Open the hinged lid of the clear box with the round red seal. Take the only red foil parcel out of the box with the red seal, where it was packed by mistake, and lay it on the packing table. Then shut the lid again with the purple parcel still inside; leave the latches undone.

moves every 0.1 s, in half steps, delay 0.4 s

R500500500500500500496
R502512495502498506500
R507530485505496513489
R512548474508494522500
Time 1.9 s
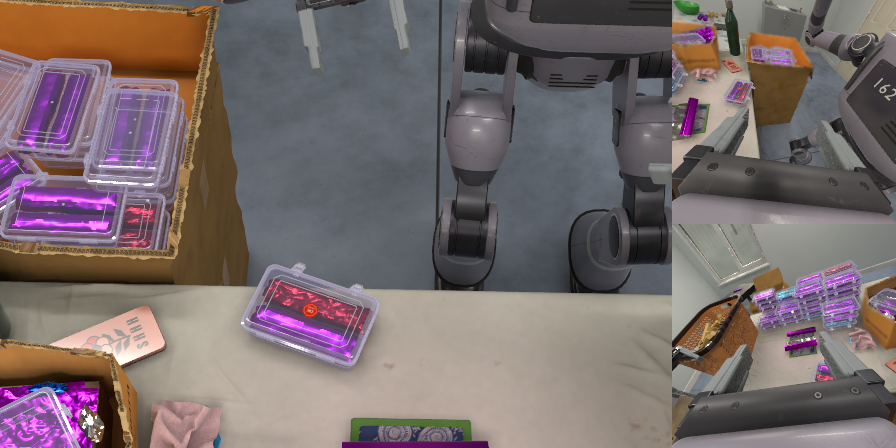C557 R499745468516537408402520491094e454782545 L590769457417543535538497593094e675789480

R514564469511490528493
R513572467512488532500
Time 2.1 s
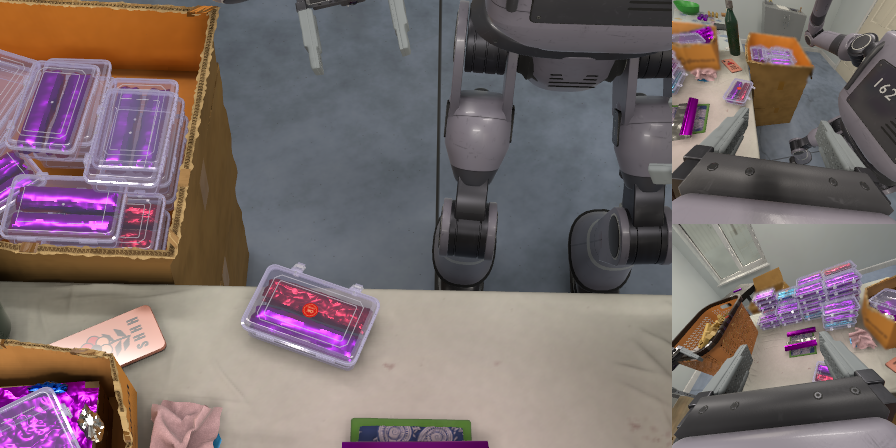C557 R499746468516538409402519491094e454782545 L590769457417543535538497593094e675789480

R513574467513488534493
R512574470513488534500
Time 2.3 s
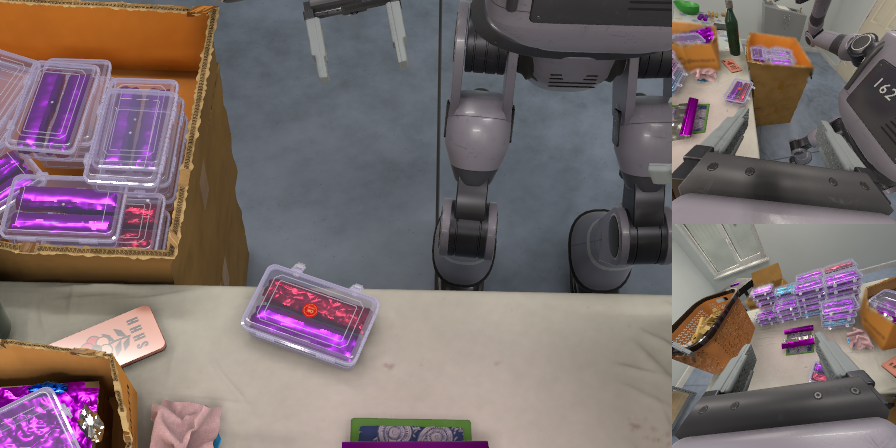C557 R500750466515540410401514490083e454782545 L590769457417543535538497593094e675789480

R511576472510488533493
R507580474510488533500
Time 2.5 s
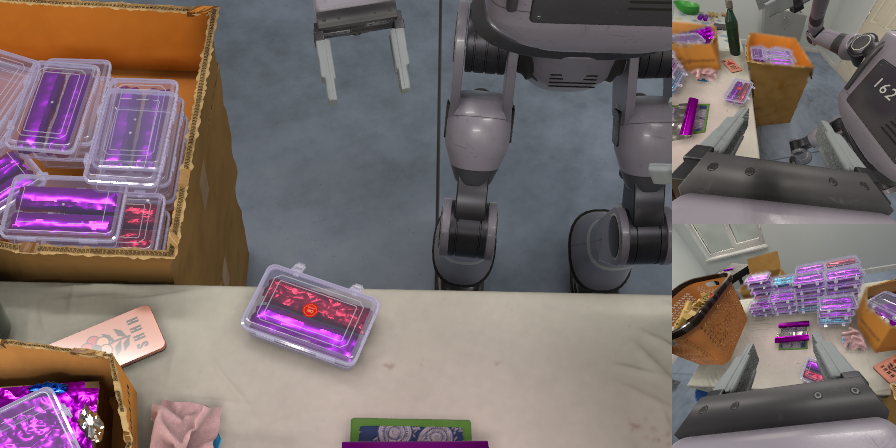C557 R502760461513548413401500485076e453779547 L589769457417543535538497593094e675789480

R504580477511488534492
R501580480510486533500
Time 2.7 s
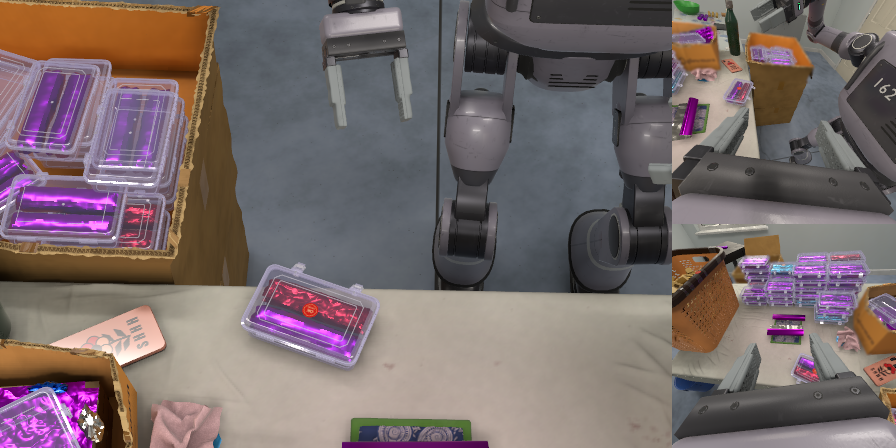C557 R503768458510554416403488481069e454778545 L590769457417543535538497593094e675789480

R498584484510486533492
R493584488510488533500
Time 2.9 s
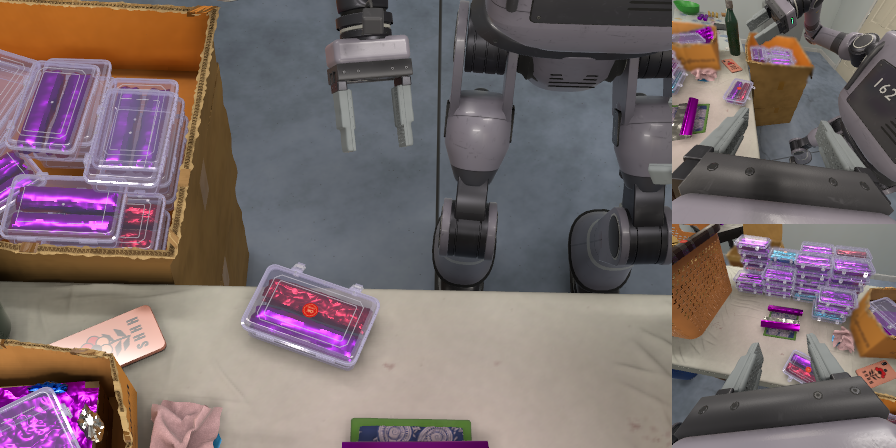C557 R503777455507558419406476475062e455781542 L589769457417543535538497593094e675789480

R489584489510488533495
R486588492510486533500
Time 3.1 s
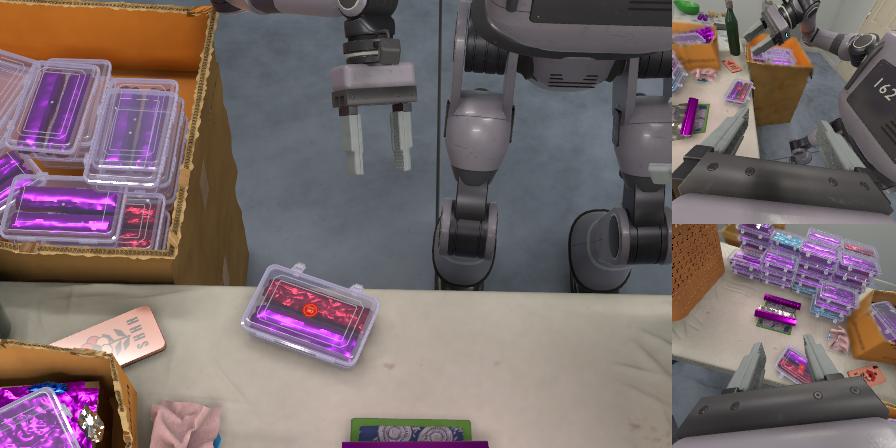C557 R504783453504561421410468471054e455783541 L590769457417543535538497593094e675789480

R481588496508486533500
R477588502508488533500
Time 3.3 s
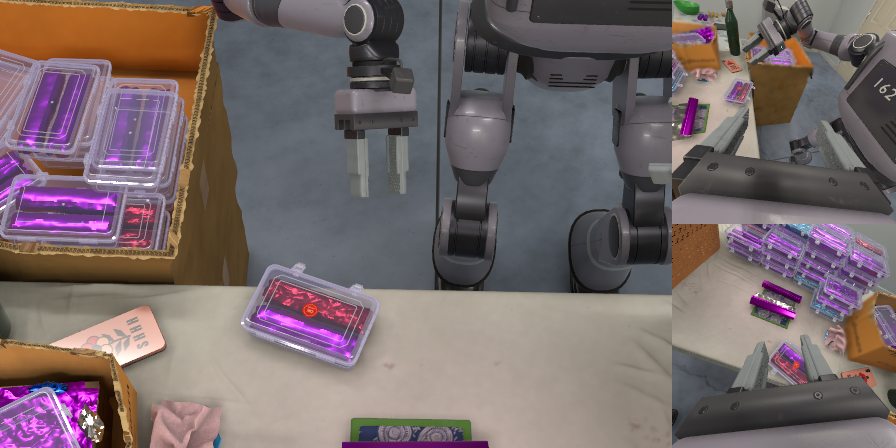C557 R503793451500565424416459465046e456785540 L589769457417543535538497593094e675789480

R474588505508488533500
R471586509510486533500
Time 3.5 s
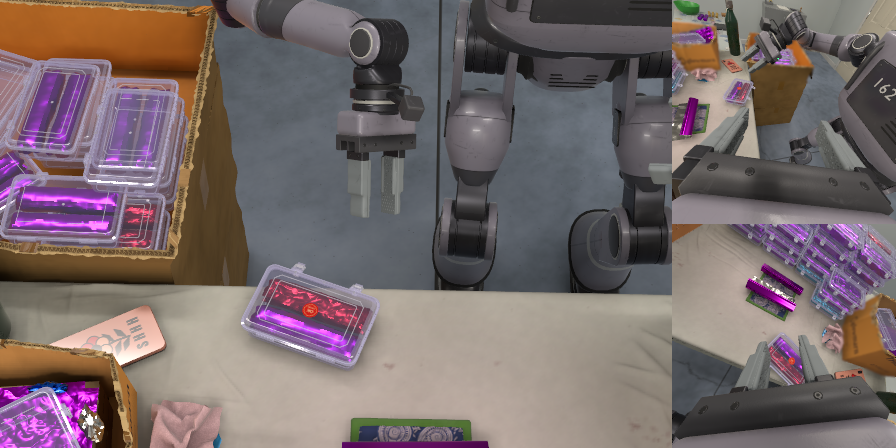C557 R501805450494568427426448457041e457788540 L590769457417543535538497593094e675789480

R467586515510486533500
R465582520509486531500
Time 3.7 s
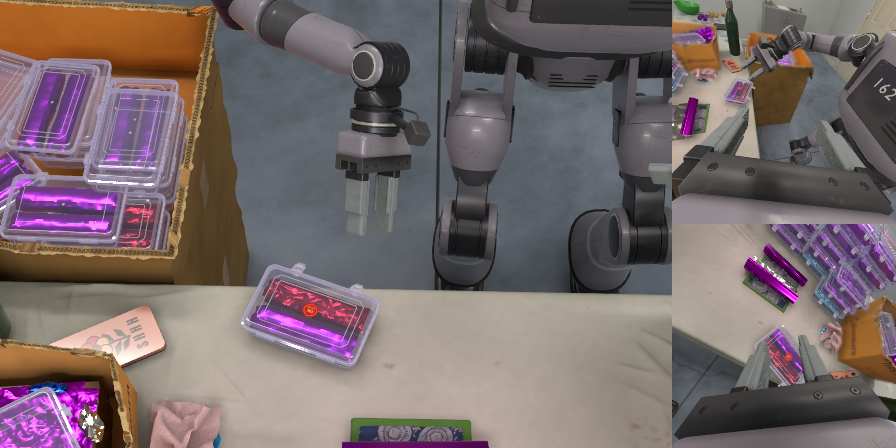C557 R499815450489570429436441452041e457790541 L590769457417543535538497593094e675789480

R466576523509486529500
R472562521507488525500
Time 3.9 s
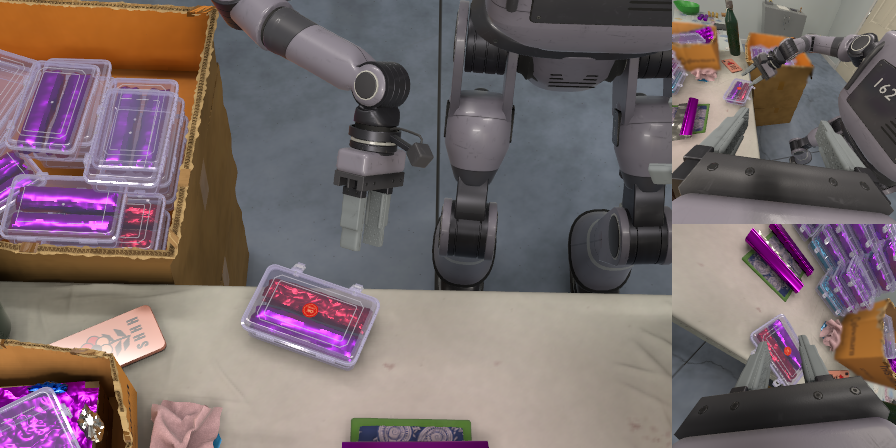C557 R496825451484571431446435446041e457791542 L590769457417543535538497593094e675789480

R477548517505490519500
R485530512504494511500
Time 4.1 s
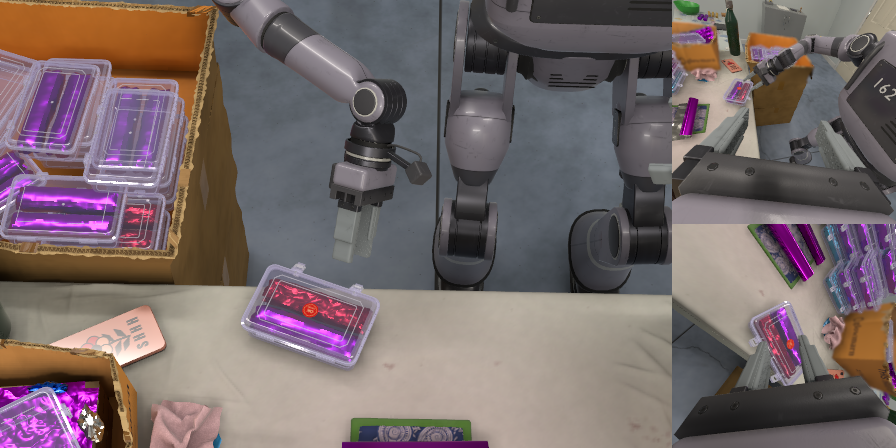C557 R492834453479571433457431441041e457792545 L590769457417543535538497593094e675789480

hold
hold
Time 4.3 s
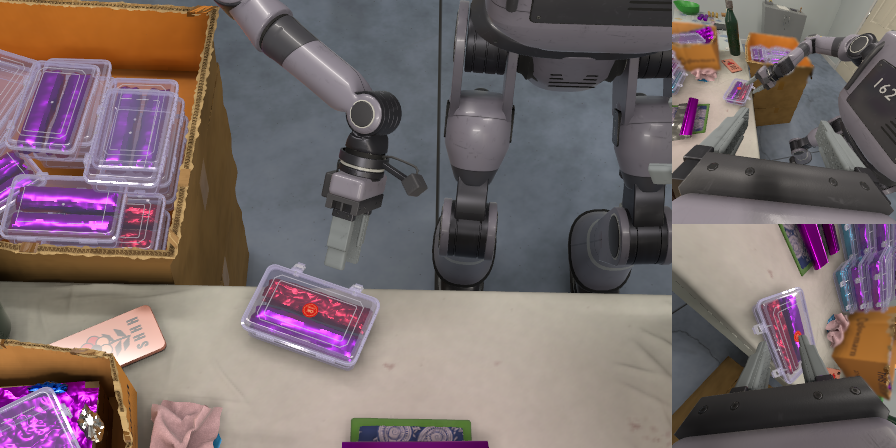C557 R488841456475571434467430437041e457792546 L590769457417543535538497593094e675789480

R500498500500500500500
hold
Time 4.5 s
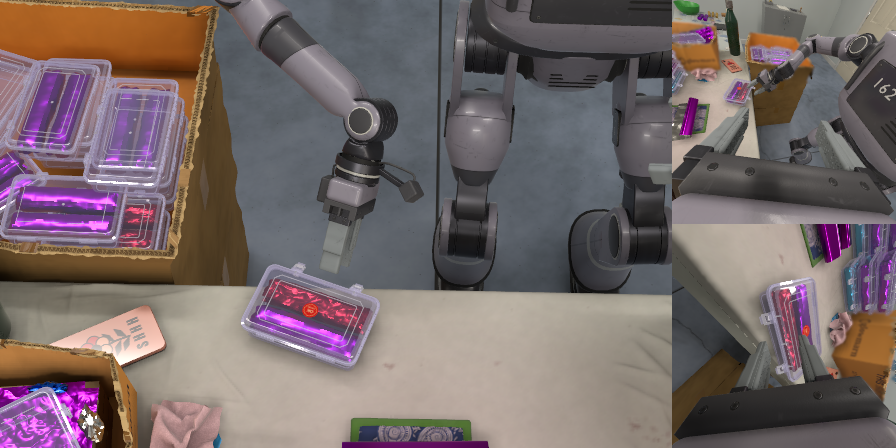C557 R487845457473571434473429435041e456792547 L590769457417543535538497593094e675789480

R499502496
R493512488
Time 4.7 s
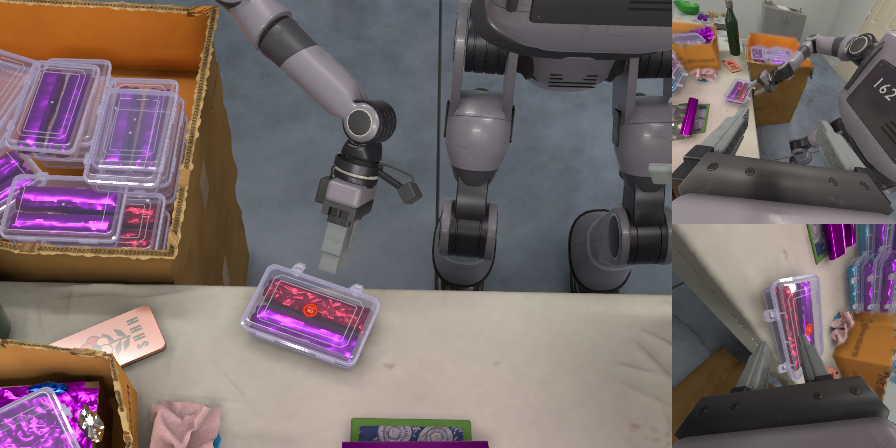C557 R487845457473571435473429435041e456792547 L590769457417543535538497593094e675789480

R487518477500498500500
R486516473
R486512473
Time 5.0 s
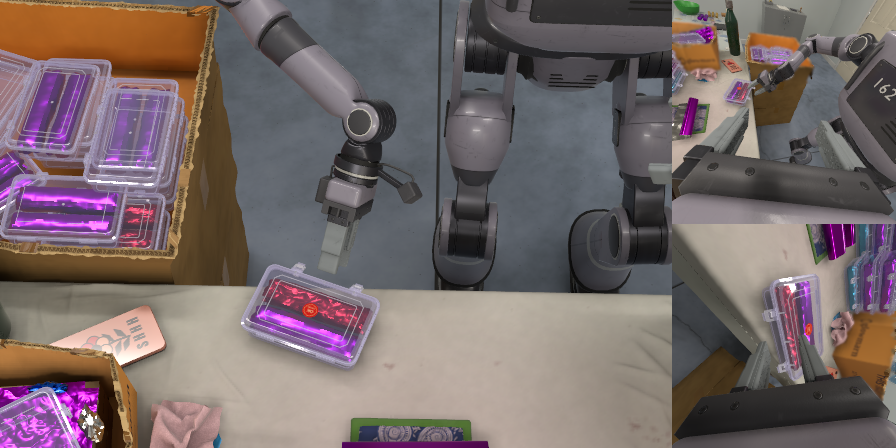C557 R486845457473571435473429435041e456792547 L590769457417543535538497593094e675789480

R488506475
R492498478
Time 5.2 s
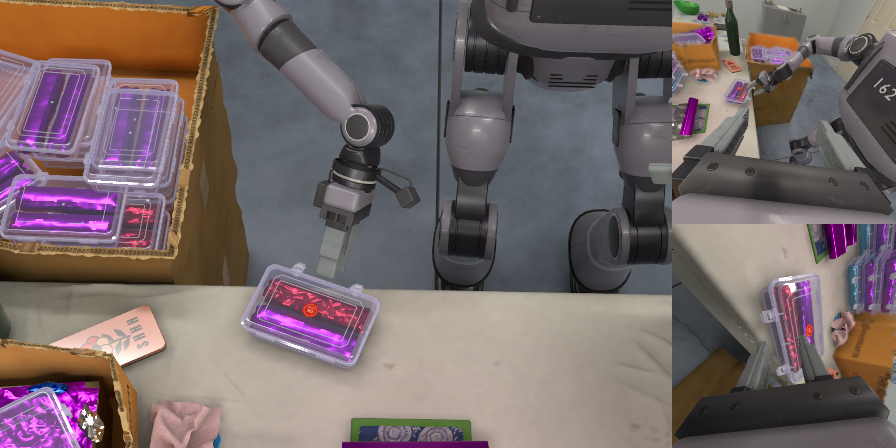C557 R485847455473571435473429434041e457793547 L590769457417543535538497593094e675789480

R495488487
R498478494
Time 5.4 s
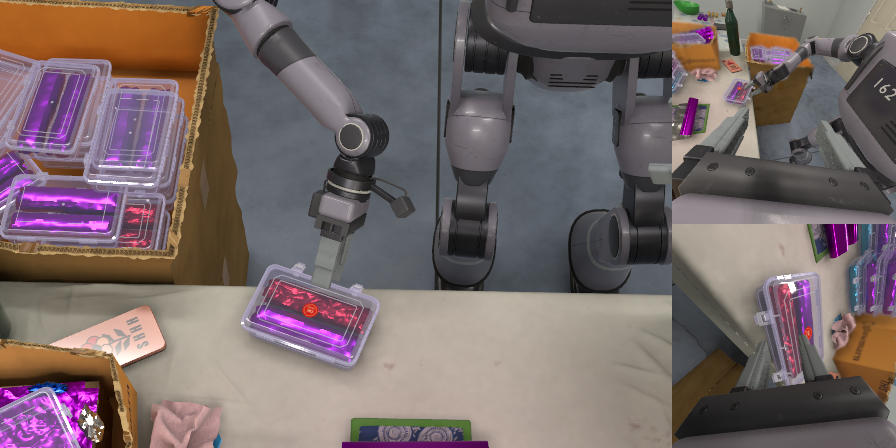C557 R483849452474571435474429434041e458794545 L590769457417543535538497593094e675789480

R499468496
R498462494500500500496
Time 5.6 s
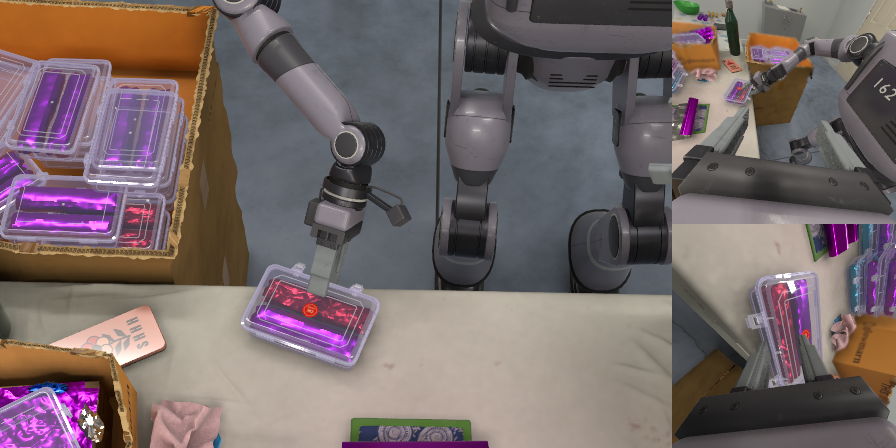C557 R482849449474571435473429434041e458795544 L589769457417543535538497593094e675789480

R495454491
R494446483502500499488
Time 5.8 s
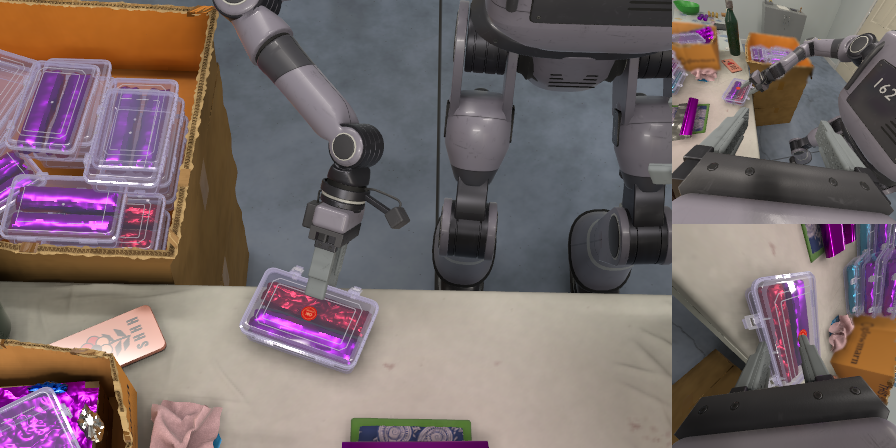C557 R482846449474571435473429434041e458795544 L590769457417543535538497593094e675789480

R489446472506500498500
R485450461509500496496
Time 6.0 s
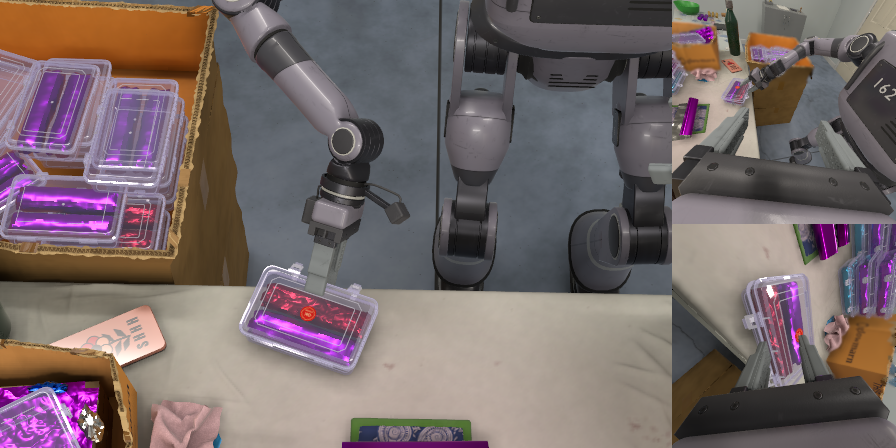C557 R482842448474571435473429434041e457793544 L590769457417543535538497593094e675789480

R482462451515500494500
R479472444521500494500
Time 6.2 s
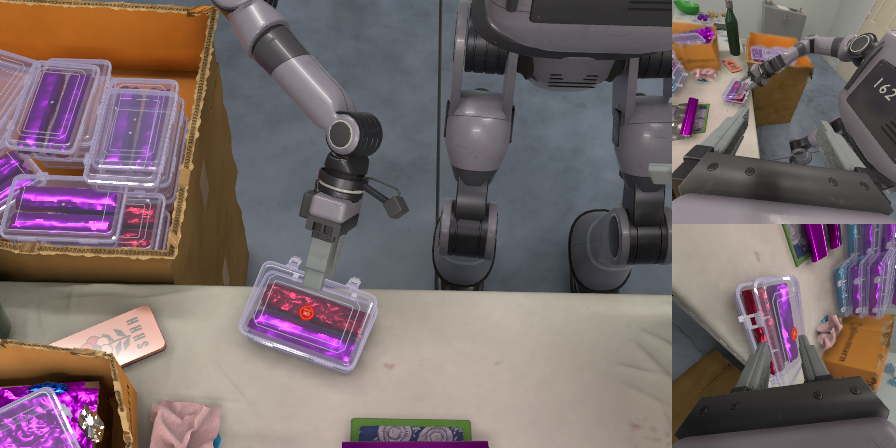C557 R481836446474571435473430434030e457791543 L590769457417543535538497593094e675789480

R477480438523498493500
R477486438524498491500
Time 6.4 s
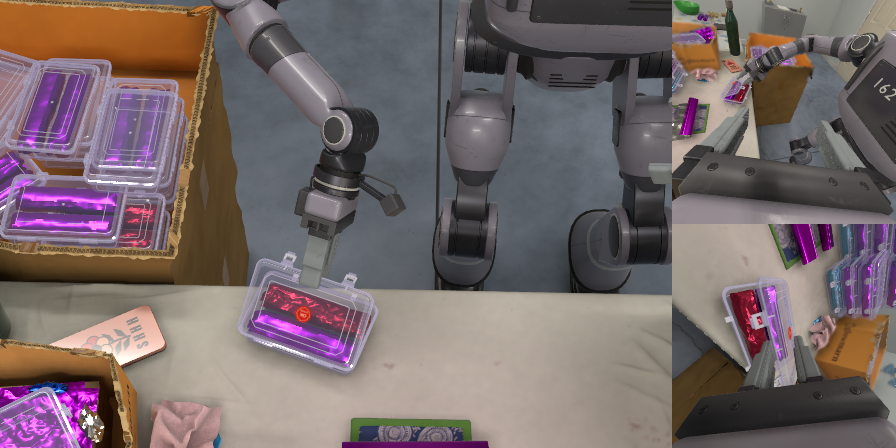C557 R479831442475574438472433432026e458791539 L590769457417543535538497593094e675789480

R478494442522500492500
R483500449519500493500
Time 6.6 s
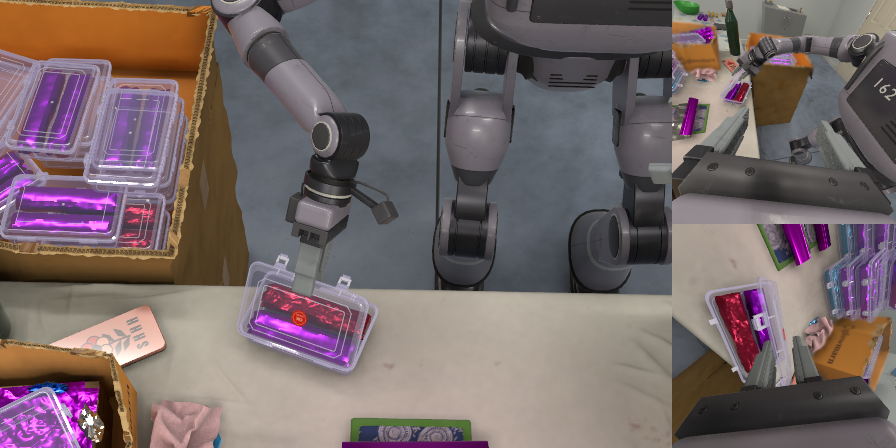C557 R477827436477579444470439427026e460793532 L589769457417543535538497593094e675789480

R483504455513500495500
R485506467509500496500
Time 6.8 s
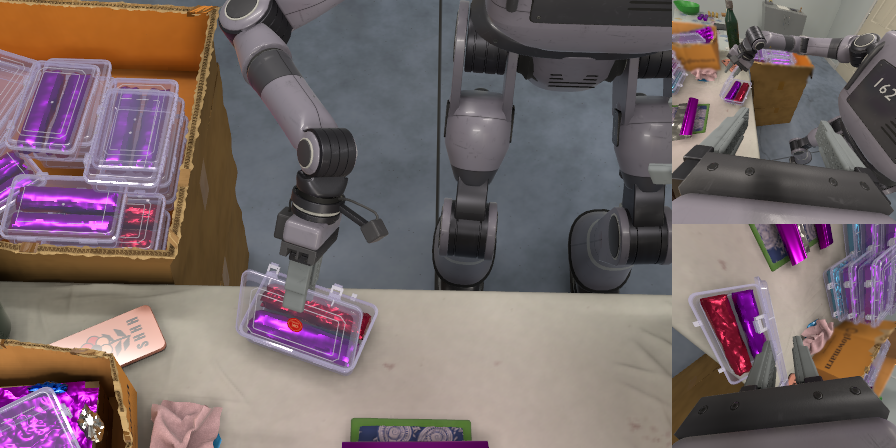C557 R474826429481585451468448421026e464793524 L589769457417543535538497593094e675789480

R496504495506500500500
R508498521504500500500
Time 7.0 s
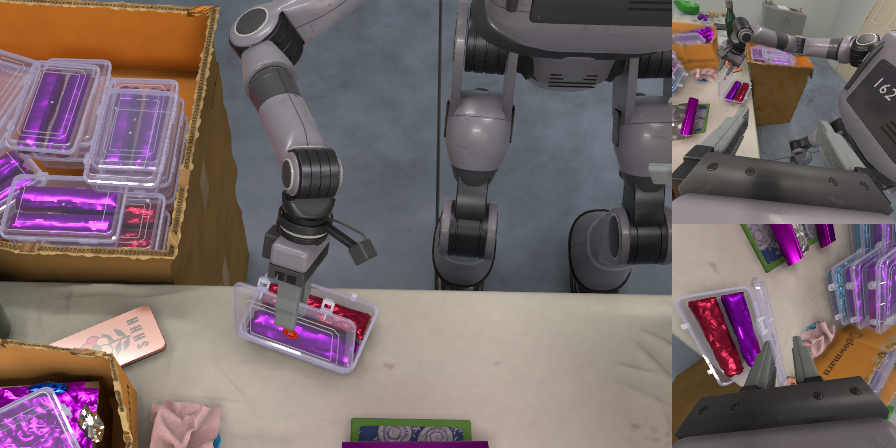C557 R472826424484589458467455417026e468792516 L590769457417543535538497593094e675789480

R510496533
R509498531502502499500
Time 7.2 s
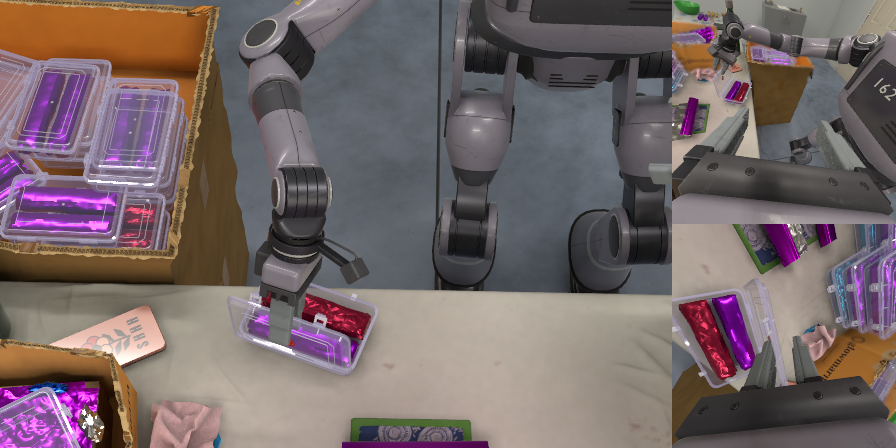C557 R470827420485591462466459415026e472791511 L590769457417543535538497593094e675789480

R511500528504500499500
R509498524504500499500
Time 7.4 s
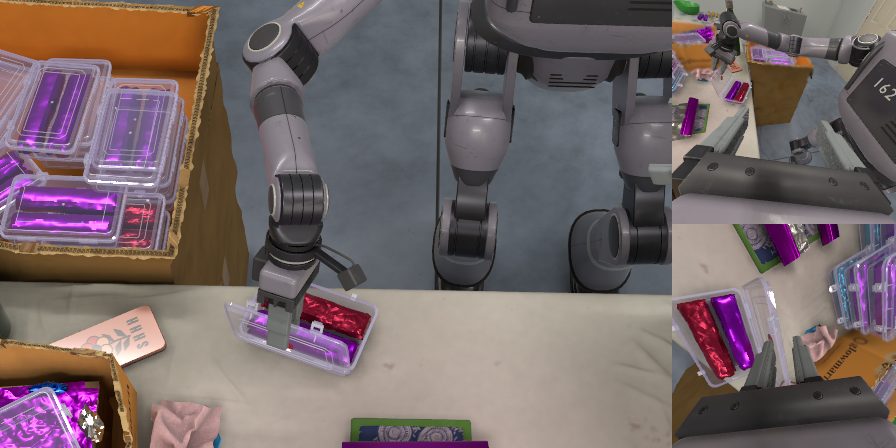C557 R471826422485592463466460415026e471791512 L590769457417543535538497593094e675789480

R506498515
R502500506
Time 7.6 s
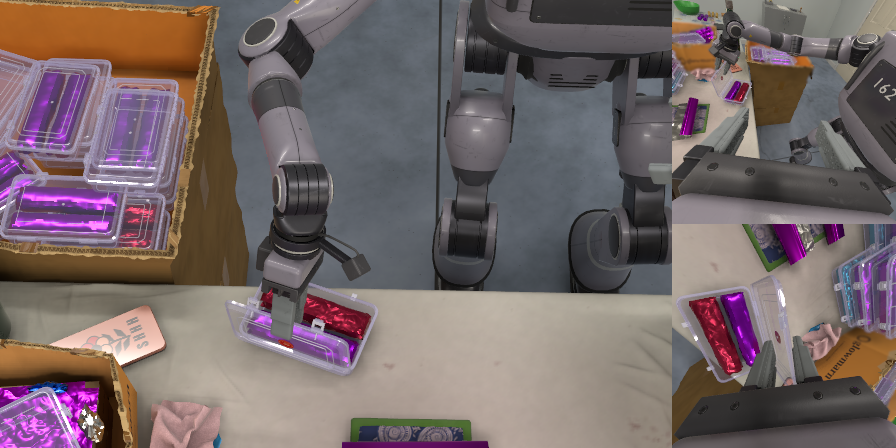C557 R473826425485592464466461415026e469791514 L590769457417543535538497593094e675789480

hold
hold
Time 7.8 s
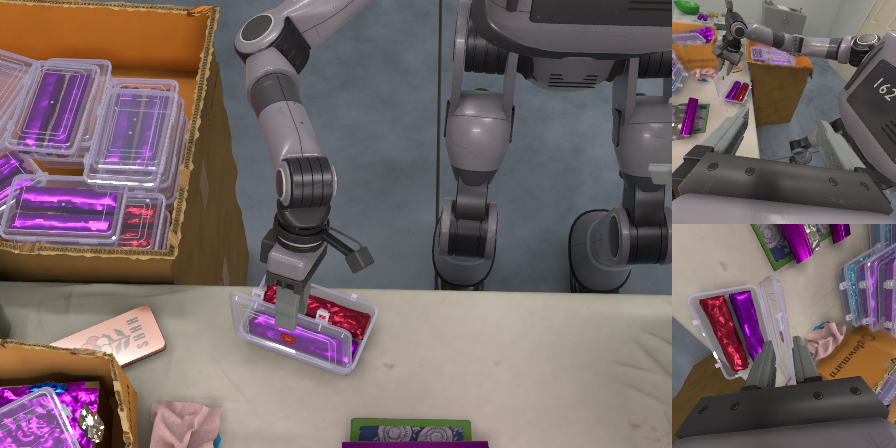C557 R474826428486593465466462414026e468791516 L590769457417543535538497593094e675789480

R500478506502500499500
R502456512503500497500
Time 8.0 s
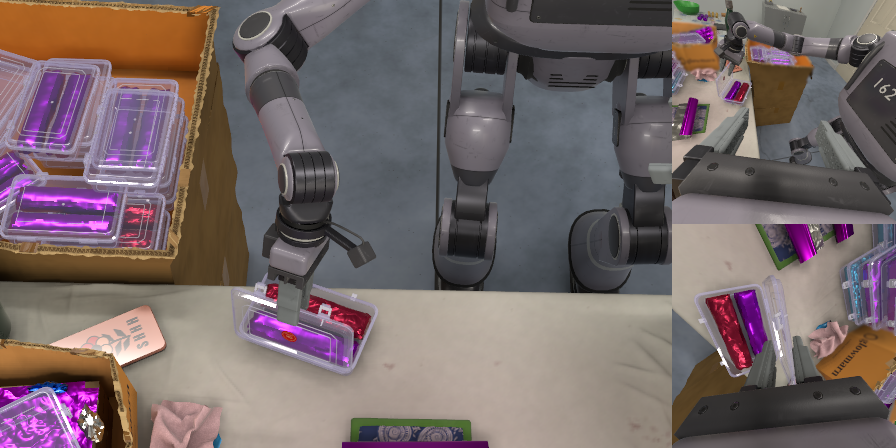C557 R474826429486593465465462414026e468791516 L590769457417543535538497593094e675789480

R506450521503500492500
R508458531506498487504
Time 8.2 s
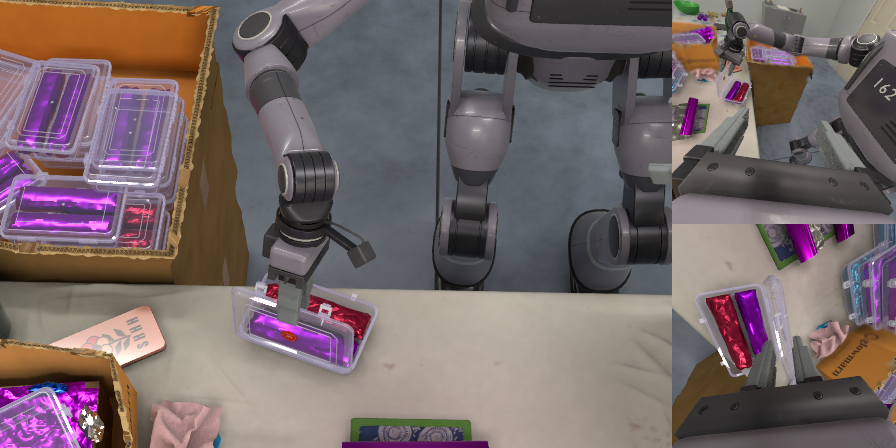C557 R474826429486593465465462414026e468791516 L590769457417543535538497593094e675789480

R509478546504496477500
R512494555503494469507
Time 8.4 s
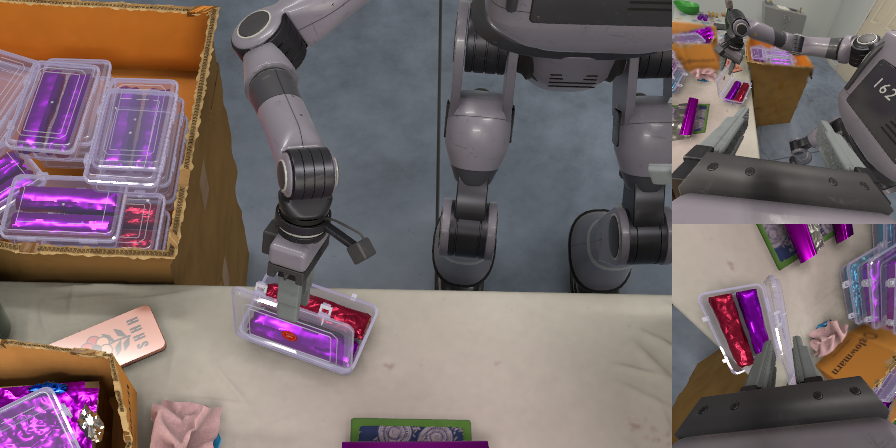C557 R474821430487593466465464414026e467790516 L589769457417543535538497593094e675789480

R511506558504494464500
R509510552503494463500
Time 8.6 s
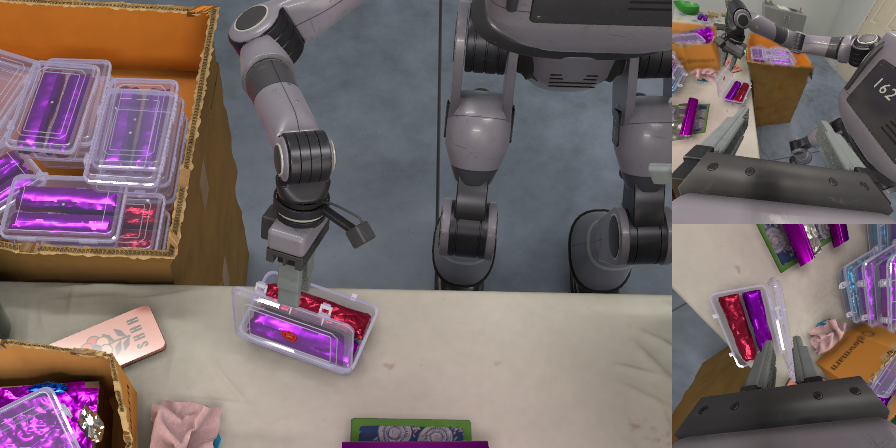C557 R475816433492594468464467413026e466788518 L590769457417543535538497593094e675789480

R503518542501494463500
R498526529501494463500
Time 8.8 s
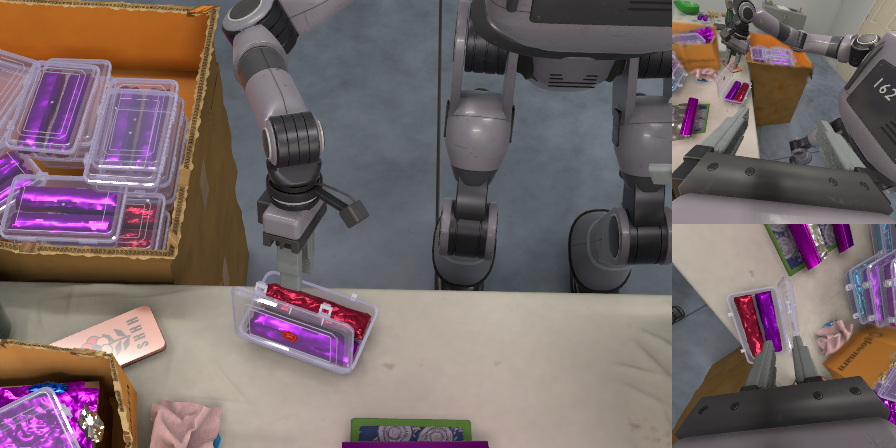C557 R477815439503595468462472412033e463788523 L590769457417543535538497593094e675789480

R491536516503494463500
R488542509501494463500
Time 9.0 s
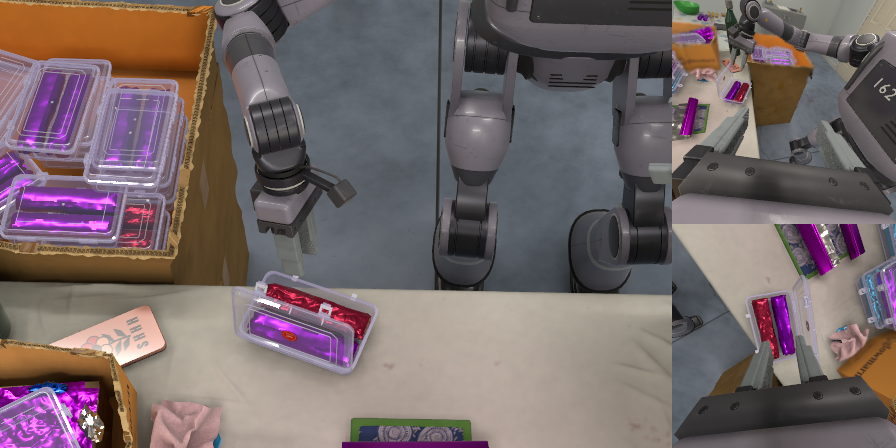C557 R478816445517594469460478411033e460788530 L590769457417543535538497593094e675789480

R488544507501494463500
R488544502502494465500
